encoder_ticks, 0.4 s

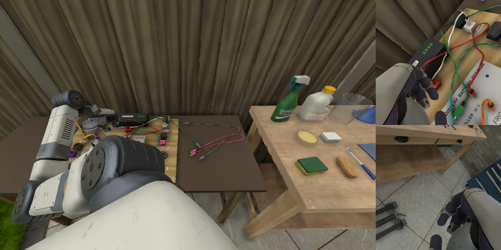R joints -46 70 68 124 79 -79 16, 392 -471 1092, 0 0 -100, 100 0 0, 6, tips 18 32 106, 18 62 108, 7 44 74, -10 40 66, -22 39 59. L joints -50 26 92 97 73 -87 -24, 41 690 946, -4 -15 -99, -81 -58 12, 9, tips 17 -30 106, 18 -64 107, 6 -43 74, -10 -41 66, -22 -40 59. Torso joints 731. Base. Head 58 43. Camera 93 70 1447, 38 62 -69, 85 -52 0
1530,2842,2817,3462,2946,1148,2225,6,18,32,106,18,62,108,7,44,74,-10,40,66,-22,39,59,1482,2343,3093,3154,2873,1054,1777,9,17,-30,106,18,-64,107,6,-43,74,-10,-41,66,-22,-40,59,731,0,0,2048,2713,2543

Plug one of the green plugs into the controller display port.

1530,2841,2817,3462,2946,1148,2225,7,18,31,106,18,62,107,7,44,74,-10,40,66,-22,39,59,1505,2311,3041,3302,2631,1059,1968,9,17,-30,106,18,-64,107,6,-44,74,-10,-40,66,-21,-39,60,731,0,0,2048,2711,2543
